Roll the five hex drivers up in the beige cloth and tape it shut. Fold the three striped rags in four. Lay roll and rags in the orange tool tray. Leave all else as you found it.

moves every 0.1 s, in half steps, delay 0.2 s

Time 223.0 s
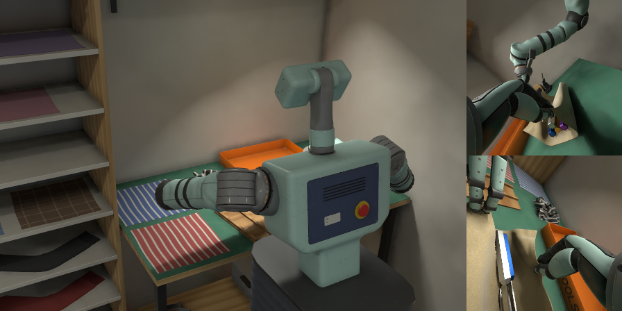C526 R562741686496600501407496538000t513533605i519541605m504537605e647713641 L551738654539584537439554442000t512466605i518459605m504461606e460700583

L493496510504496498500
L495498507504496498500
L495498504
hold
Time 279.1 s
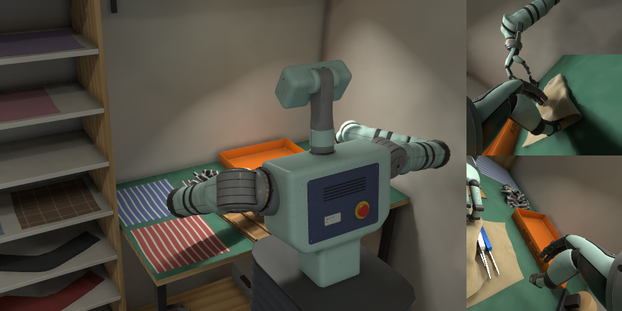C526 R584727694489599509423486563034t513516604i518563605m503563605e670686637 L550745660534591523424541449045t512490604i517432605m503432605e468706586

hold
Lt501497500i500503500m500502500
L498496496t501494500i500505500m500505500
L496494495499500502500
L496492495t500495500i500505500m500505500
Lt500496500i500504500m500505500
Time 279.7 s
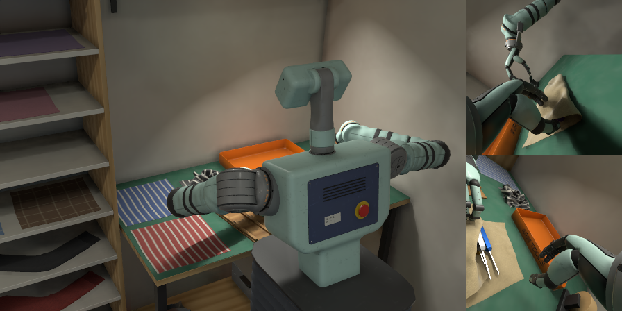C526 R584727694489599509423486563034t513516604i518563605m503563605e670686637 L549745660533592522424540449037t513485604i517436605m503436605e468706586

L498494496499500502500t500496500i500504500
L496494495t500496500i500504500m500505500
L496494495499500502500t500496500i500504500m500504500
Lt500496500i500504500m500504500
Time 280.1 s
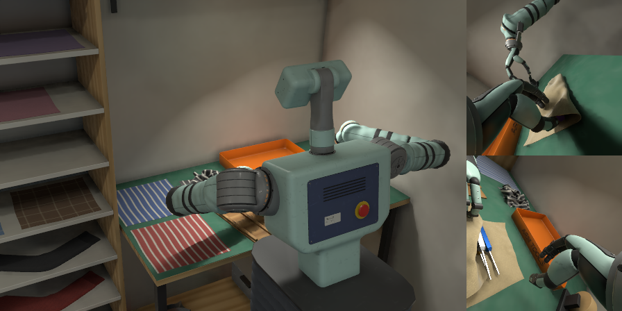C526 R584727694489599509423486563034t513516604i518563605m503563605e670686637 L549744660532592522424539449028t513481604i517440605m503441605e467705586

L498496496499500502500t500496500i500504500m500505500
L496496495t500496500i501504500
L497496493499500502500t499496500i501504500m500505500
L497496493t499496500i500504500m500505500
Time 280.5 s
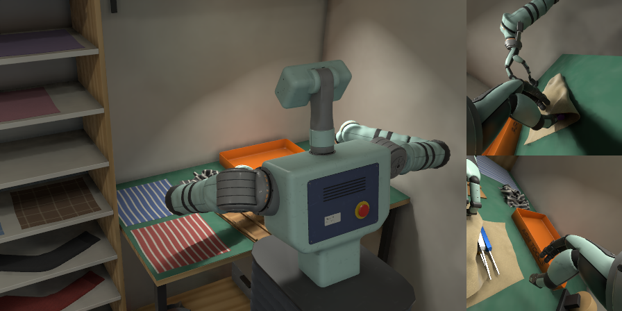C526 R584727694489599509423486563034t513516604i518563605m503563605e670686637 L548744659531593521423538448017t513476605i517446605m503447605e466704586

L496496495499500502500t500496500i500504500m500505500
Lt500495500i500504500m500505500
L498498496499500502500t500495500i500504500m500505500
L496498495t500495500i500504500m500505500
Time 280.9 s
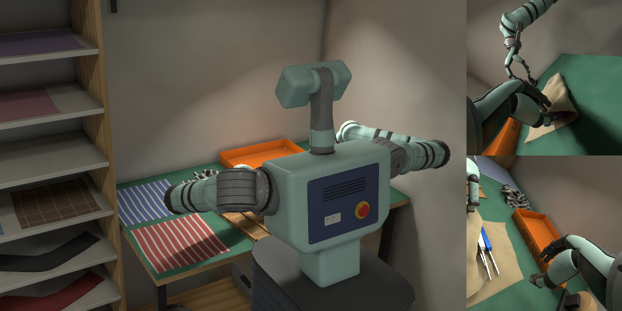C526 R584727694489599509423486563034t513516604i518563605m503563605e670686637 L548744659530593520423536448007t513471605i518450605m503453605e466703586

L497498493500500503500t500495500i500504500m500505500
Lt500495500i500505500m500505500
L498498496499500502500t500494500i500505500m500505500
Lt500493499i500506499
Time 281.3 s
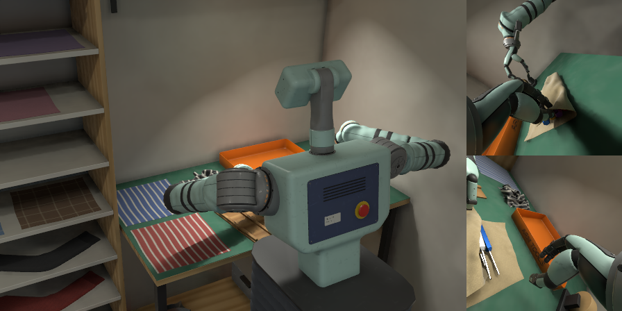C526 R584727694489599509423486563034t513516604i518563605m503563605e670686637 L547744658529594520422535448000t513467605i518454606m503458606e466703586

L500496497i500507498
Lt501486495i499509497m501506497
Lt502475490i497514494m501509495
Lt503467484i496520490m502512492
Lt503468485i495518491m502511493
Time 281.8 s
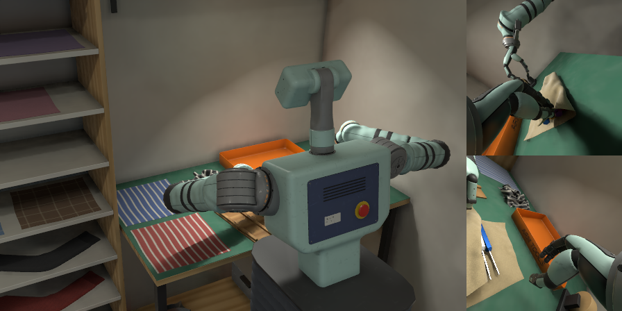C526 R584727694489599509423486563034t513516604i518563605m503563605e670686637 L547744658528594519422534447000t513467606i519457606m503459607e465703586

hold
Lm502509495
Li496520490
hold
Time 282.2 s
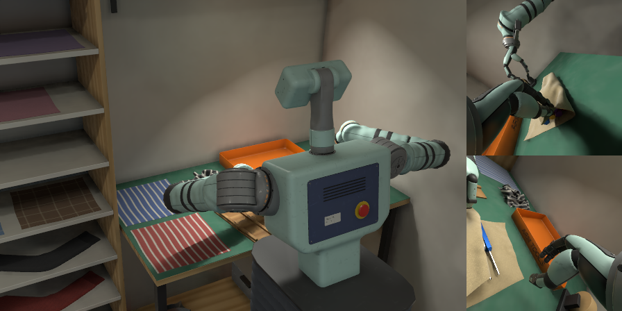C526 R584727694489599509423486563034t513516604i518563605m503563605e670686637 L547744658528594519422534447000t512463605i519457606m503462605e465703586

L501494496504502501500
L501490491509502504500
L503488485515500506500
L506484482519500508500
L507480480523502509500
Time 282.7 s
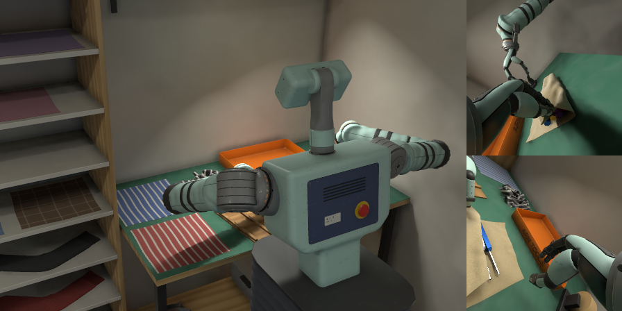C526 R584727694489599509423486563034t513516604i518563605m503563605e670686637 L547743657527594523421535450000t512463605i519457606m503462605e465703586

L508482479525502510500
L509484477524502512500
L509486477522502513500
L512488476520500517500
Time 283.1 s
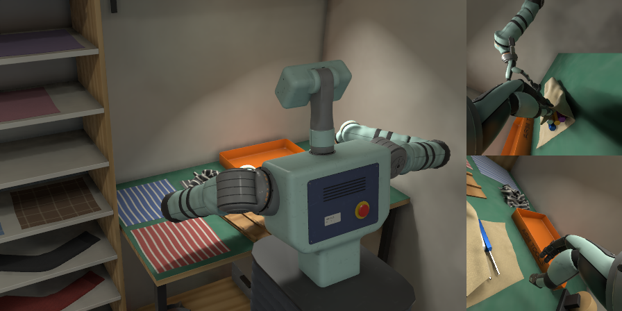C526 R584727694489599509423486563034t513516604i518563605m503563605e670686637 L549740653519589541417537458000t512463605i519457606m503462605e464709580

L513490475519500518500
L512492472519502518500
L512492472519504518500
L513494475519504518500
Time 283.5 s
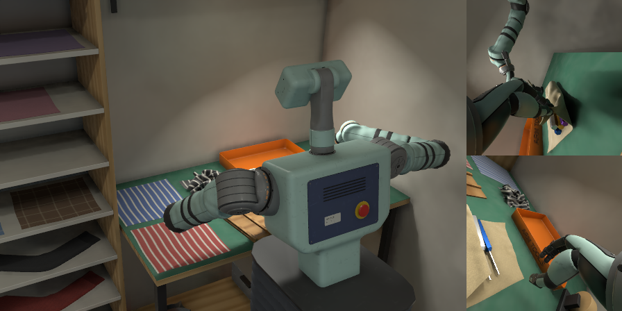C526 R584727694489599509423486563034t513516604i518563605m503563605e670686637 L551738649508584554412531464000t512462605i519457606m503462605e467715577

L514496473517502517500
L512502472514500518500
L514504473514500518500
L514506473514500518500
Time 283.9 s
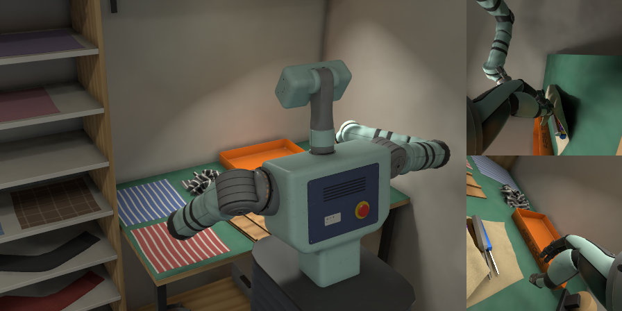C526 R584727694489599509423486563034t513516604i518563605m503563605e670686637 L554738644498577564408523469000t512462605i519457606m503462605e470719574

L514508473513500516500t504471486
L514508473513500516500
L512508476511500515500
L508504481509500511500t504471485
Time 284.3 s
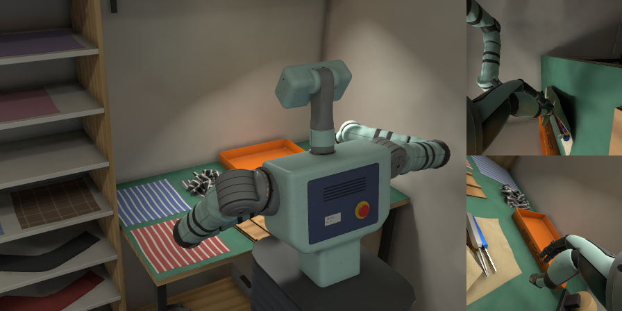C526 R584727694489599509423486563034t513516604i518563605m503563605e670686637 L557740639488569572405514471000t512462605i519457606m503461605e475724571

L505502486506500509500
hold
L501498496
hold
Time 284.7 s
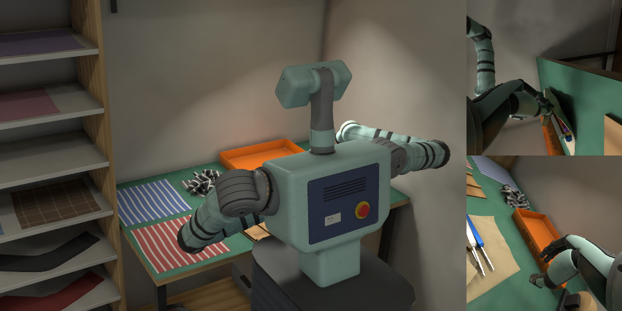C526 R584727694489599509423486563034t513516604i518563605m503563605e670686637 L558741636484565575405509471000t512462605i519456606m503461606e477726570

hold
R494498491498498496500
R488498482496494495500
R479500471493490493500
R473502462493486490500
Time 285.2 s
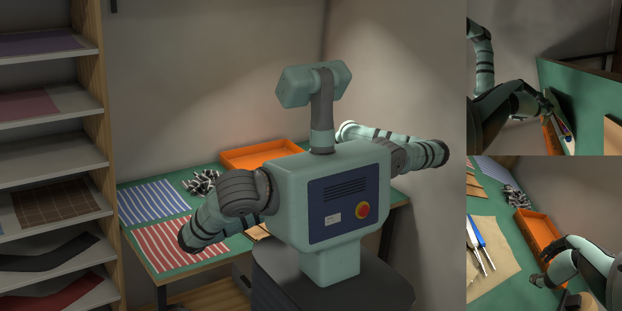C526 R584727693491599508422488562034t513516604i518563605m503563605e670686638 L558741636484565575405509471000t512462605i519456606m503461606e477726570

R468504455492486487500
R466504454490486486500
R466502454490484486500
R467504452492484484500
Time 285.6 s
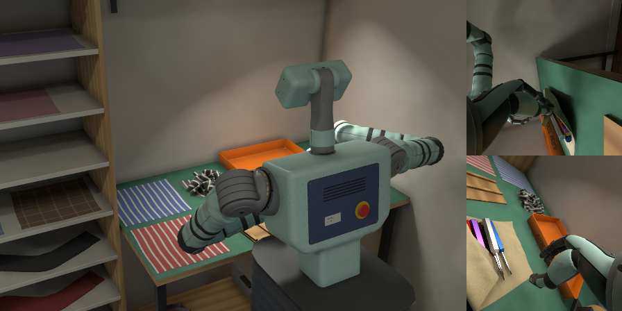C526 R577729683500600500415500553034t513516604i518563605m503563605e665686643 L558741636484565575405509471000t512462605i519456606m503461606e477726570

R467504452492484487500
R468504455492484487500
R473504459494486488500 L500496497
R476504461495488489500 L498496499
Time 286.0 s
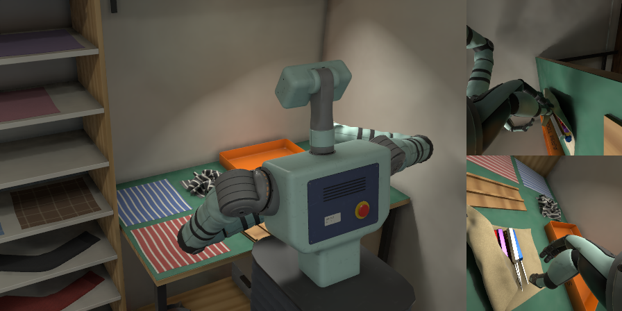C526 R570731673511599495410512542034t513516604i518563605m503563605e658687649 L558741636484565575405509471000t512462605i519456606m503461606e477726570

R478506462497488490500 L497496500
R479506463496488492500
R478506465496488492500 L499498502
R478506465497490490500
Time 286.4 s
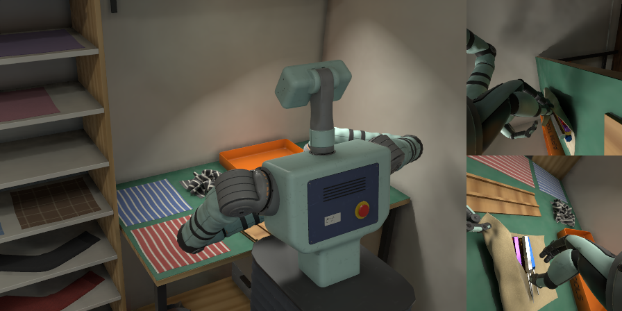C526 R566733665519598493408520533034t513516604i518563605m503563605e652689653 L558741637484565575405509471000t512462605i519456606m503461606e477726570

R479508463497490490500 L499496502
R481508465497490490500
R481508467497490493500e469520510 L497498500
R484508471499490494500e471520506 L497498500
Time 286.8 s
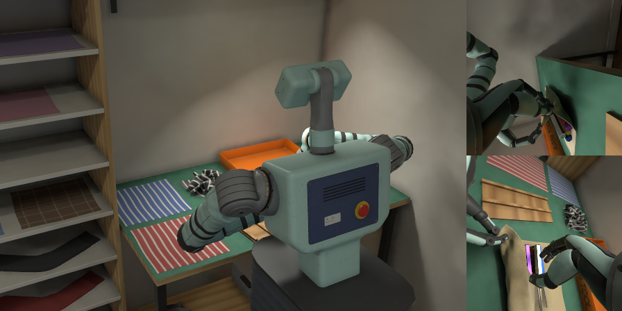C526 R562735658527596493407528525034t513516604i518563605m503563605e645691656 L558741638484565574405509471000t512462605i519456606m503461606e477726571

R489510480499494494500
R495512487
R497516490500498500500
R499516494
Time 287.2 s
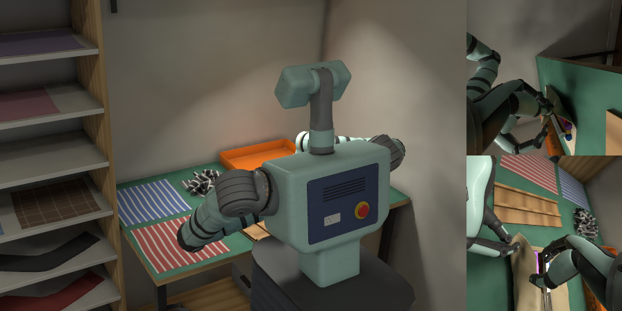C526 R559737654531595493407531520034t513516604i518563605m503563605e641694657 L557741638484565574405509471000t512462605i519456606m503461606e476726571

R501516498
R502516497
R503512495
R508506496
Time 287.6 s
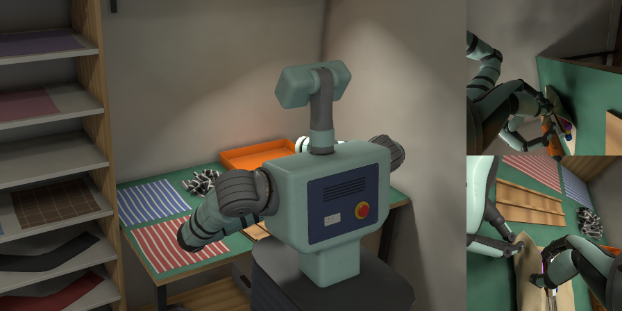C526 R559742653531595494407531520034t513516604i518563605m503563605e641697656 L557741638484565574405509471000t512462605i519456606m503461606e476726571

R513502495
R518500496
R520498497
R518496496
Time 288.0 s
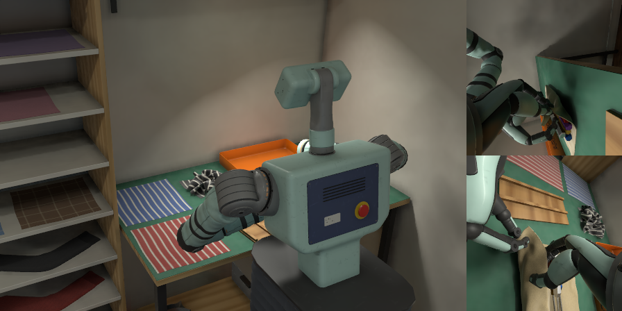C526 R562744653530595494407531520034t513516604i518563605m503563605e643698654 L557741638484565575405509471000t512462605i519456606m503461606e476726571

R520496497500502500500
R521498498
R521498498500504500500
R521496498500504500500
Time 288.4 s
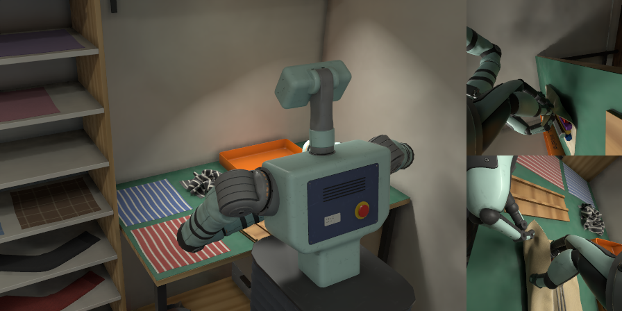C526 R567744653530595493407531520034t513516604i518563605m503563605e649696652 L557741638484565575405509471000t512462605i519456606m503461606e476726571

R523496499501504498500
R523498499500506500500
R524498500500506500500
R524496500500504500500
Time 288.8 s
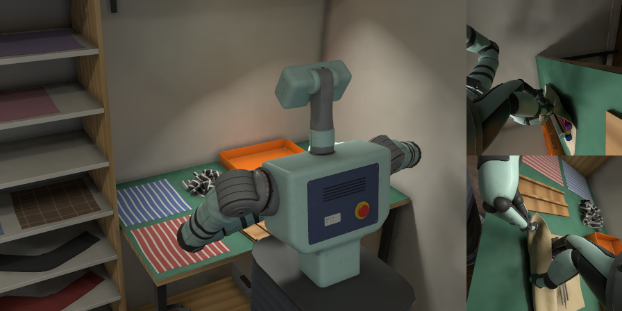C526 R572744653530595492408531524034t513516604i518563605m503563605e654693650 L557741638484565575405509471000t512462605i519456606m503461606e476726571

R524498500500506500500
R523500502501508498500
R523498502501508498500
R526498501500508500500e519492484
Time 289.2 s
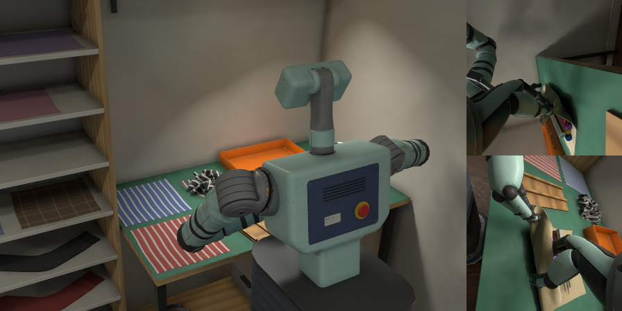C526 R577744653529595491409531528034t513516604i518563605m503563605e658690648 L557741638484565575405509471000t512462605i519456606m503461606e476726571

R526500501500510500500
R525500503500510500500
R525500503500510500500
R526500501501510498500
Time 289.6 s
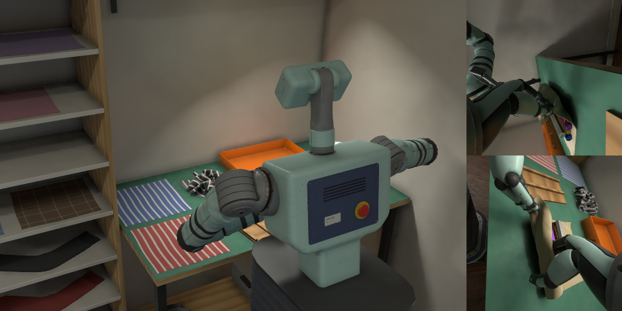C526 R583744654528595489411531535034t513516604i518563605m503563605e664687644 L557741638484565575405509471000t512462605i519456606m503461606e476726571

R522498496500510500500
R523498492500510500500
R521496491500512500500
R519494491500512500500
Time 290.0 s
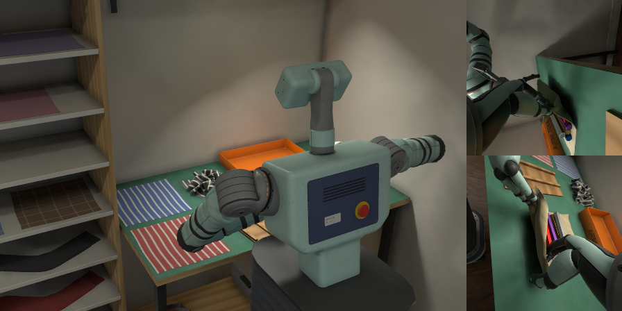C526 R588745654528595487414531541034t513516604i518563605m503563605e667683641 L557741638484565574405509471000t512462605i519456606m503461606e476726571

R513488492500510500500
R505480496502510501500
R500472503503510502500
R495468507504510505500
